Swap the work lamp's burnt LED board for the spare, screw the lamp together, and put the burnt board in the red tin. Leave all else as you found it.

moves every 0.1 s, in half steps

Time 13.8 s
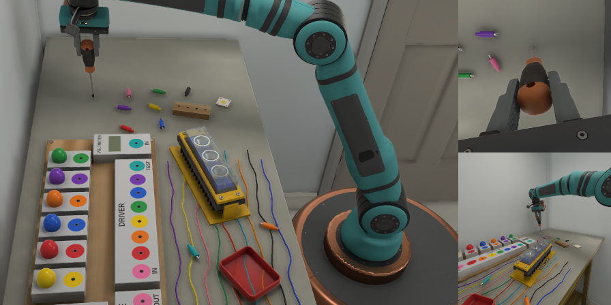C540 R430702570499599515401500490031

R498490547466500498497
R499494535475500498500
R502496517484500500500
hold
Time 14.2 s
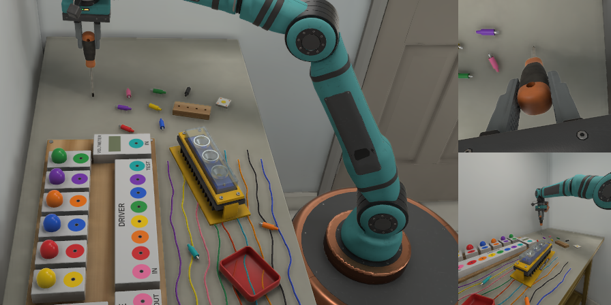C540 R430702576500600500401500490031

hold
R502496499
hold
hold
hold
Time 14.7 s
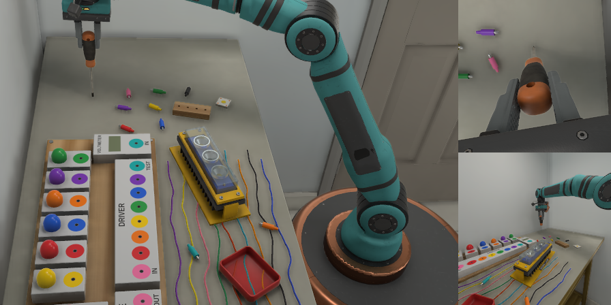C540 R430702576500600500401500490031

hold
R503502497502500499496
R503508497502500499508
R502512496
R502512499
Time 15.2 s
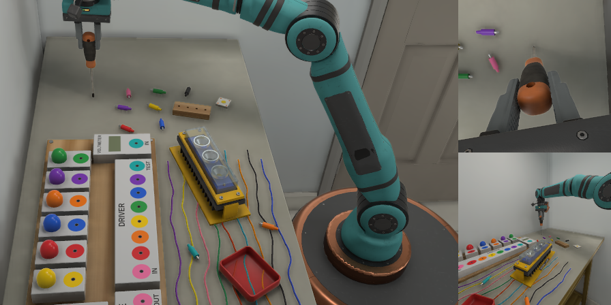C540 R430702576500600501401500490031

hold
hold
hold
R500508497
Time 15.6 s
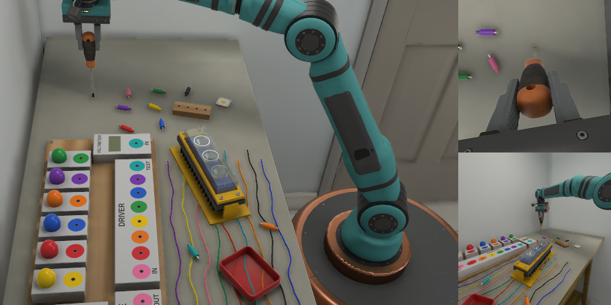C540 R430703576501600500401501490031

hold
hold
R502478499500508503490
R502446499500514503500
R504404499501526502500
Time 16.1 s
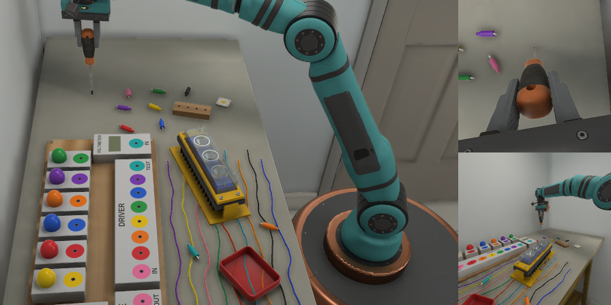C540 R429699576500600500400500495031

R509378495500536500500
R526376481500544500500
R548390464500548500500
R579420442500548500500
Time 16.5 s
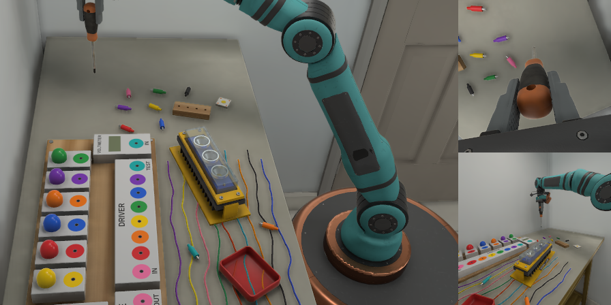C540 R434680573500600500402500520030

R600454427500548500500
R611484417500546500500
R614494415500546500500
R616498413500546500500
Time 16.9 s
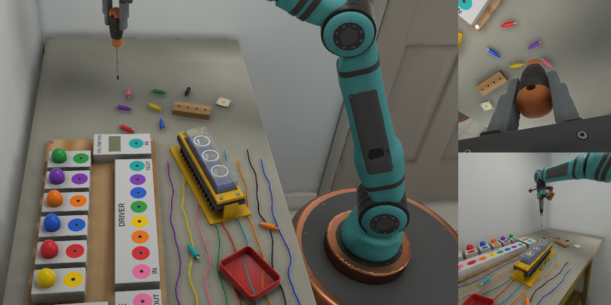C540 R452676560500600501411499546030

R614498415499548498500
R616498413499548498500
R616498413499546498500
R616498413500546500500
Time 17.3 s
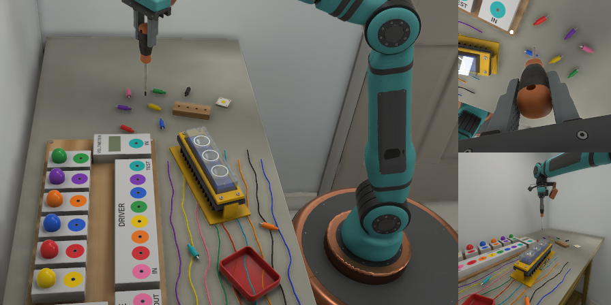C540 R471677545500600500427500569030

R614498415500546500500
R614498418500548500500
R608500420500548500500
R585512437500546500500
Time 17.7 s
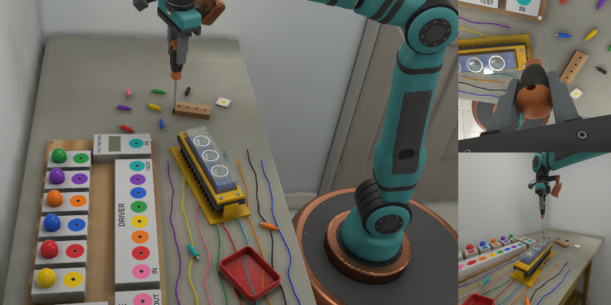C540 R490677532500600501449499586030

R558524457499544498500
R530524479499532498500
hold
hold
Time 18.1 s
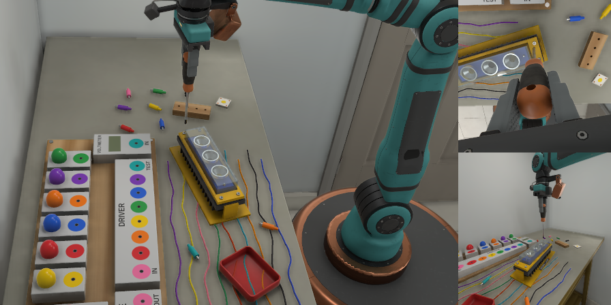C540 R495681528500600501465500594030

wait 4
R501498502
hold
hold
R501514502
R501530504
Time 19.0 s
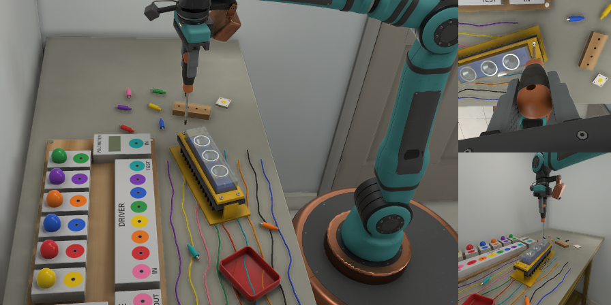C540 R495682528500600501465500594030

R501536504498498501500
R503528503
R503520500
R503516500500498500500
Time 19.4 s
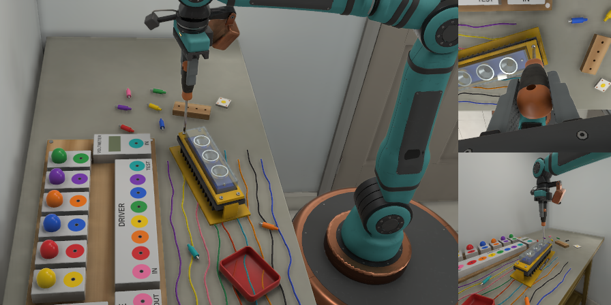C540 R495687528500600500464500593030

R502510499500486500500
R502504499500468500500
R500500500502430499500
R500500500500396500500
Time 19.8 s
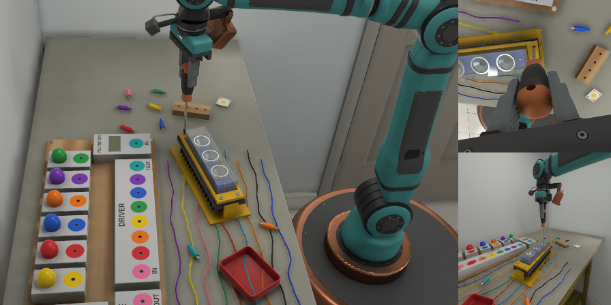C540 R495688528500600500443500582030

R501500502500372500500
R503500500501364502500
R503500500501360502500
R502500499503360500500
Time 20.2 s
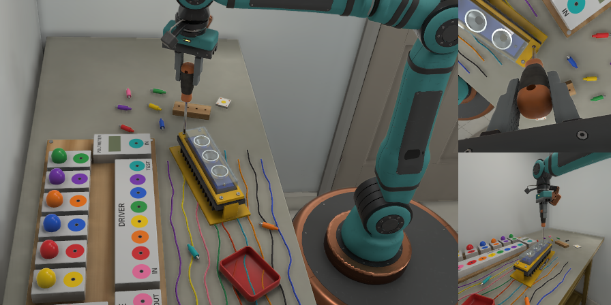C540 R494688528500600500404500527030

R500500500502360499500
R500500500502360499500
R503500500500358500500
R503500500500358500500
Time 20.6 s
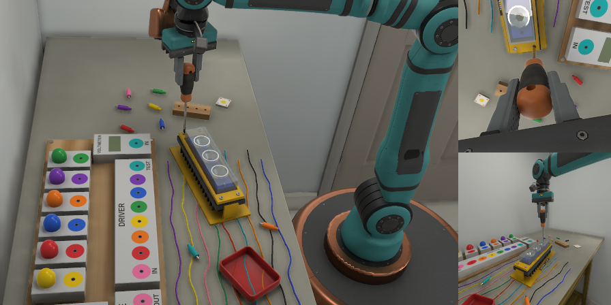C540 R494688528500600500420500440030

R503500500501360502500
R503500500502360499500
R503500500502360499500
R503500500500360500500
